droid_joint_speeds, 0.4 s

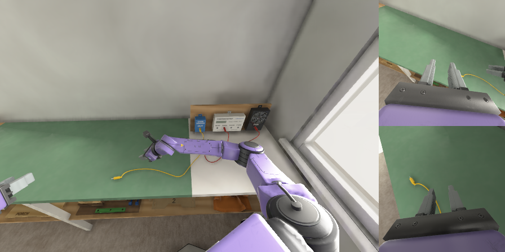R joints 58 38 109 101 34 55 8, 601 -32 94, 56 49 -67, 66 -75 0, 34. L joints 107 95 81 133 47 54 25, 527 317 281, 84 -17 -52, -20 -98 0, 34. Torso joints 734. Base. Head -29 41. Camera 124 -41 658, 66 -36 -66, -48 -88 0

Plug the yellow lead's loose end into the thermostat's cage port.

[0.16, -0.55, -0.11, -0.60, 0.74, -0.09, -0.98, 0.64, 0.00, 0.00, 0.00, 0.00, 0.00, 0.00, 0.00, 0.64, -0.001, 0.000, 0.000, 0.000, 0.00, 0.00]
